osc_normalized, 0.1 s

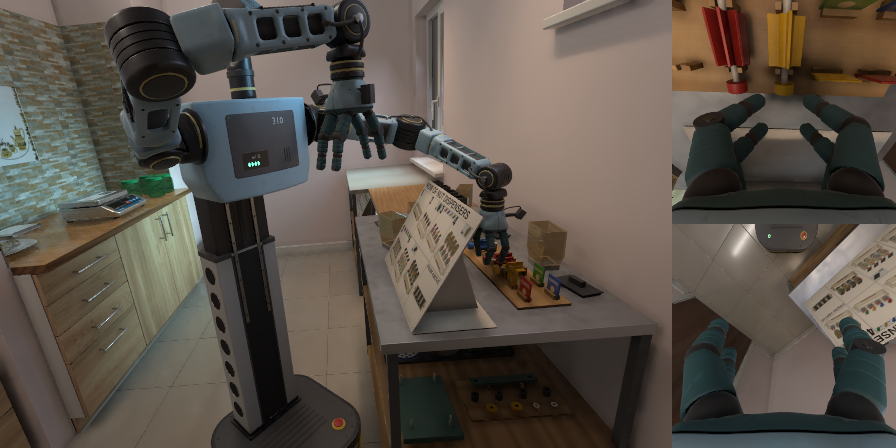R 411 -18 410, 0 0 -100, 0 100 0, 112, tips 19 -66 131, 19 66 131, -19 66 131, -19 -66 131. L 512 415 78, 0 0 -100, 72 -70 0, 38, tips 19 27 131, 19 -27 131, -19 -27 131, -19 27 131. Base. Camera 847 -518 494, -67 68 -30, 73 68 -9

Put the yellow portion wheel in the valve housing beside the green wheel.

[0.000, 0.000, 0.000, 0.000, 0.000, 0.000, -1.00, 0.000, 0.000, 0.000, 0.000, 0.000, 0.000, 0.000, 0.000, 0.000, 0.000, 0.000, 0.000, -0.004, -0.001, -0.039, 0.000, 0.000, 0.000, 0.32, 0.000, 0.000, 0.000, 0.000, 0.000, 0.000, 0.000, 0.000, 0.000, 0.000, 0.000, 0.000, 0.000, 0.000, 0.000]
